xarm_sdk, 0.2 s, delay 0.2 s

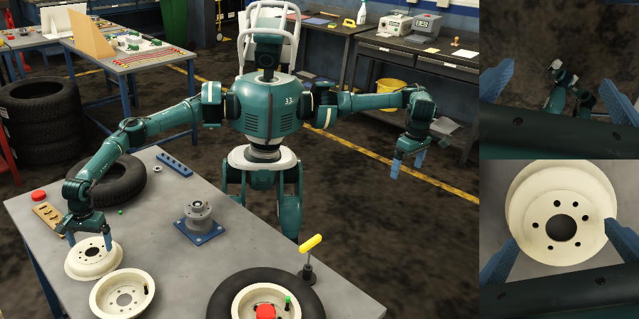R 521 -577 68, 1 0 -100, -16 -99 0, 110. L 373 428 245, 0 0 -100, 52 -85 0, 110. Base. Camera 1402 -141 922, -85 2 -53, 2 100 1
right.set_servo_cartesian([521.1, -577.2, 67.5, 179.9, -0.4, -9.5])
right.set_gripper_position(850)
left.set_servo_cartesian([373.1, 428.4, 244.9, -179.9, -0.1, 31.5])
left.set_gripper_position(850)
base.move(0.0, 0.0, 0.0)

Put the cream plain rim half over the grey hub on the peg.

right.set_servo_cartesian([519.4, -577.9, 50.2, 179.5, 0.2, -9.4])
left.set_servo_cartesian([373.2, 428.3, 244.9, -179.9, -0.1, 31.5])
base.move(-0.1, 0.2, 0.0)
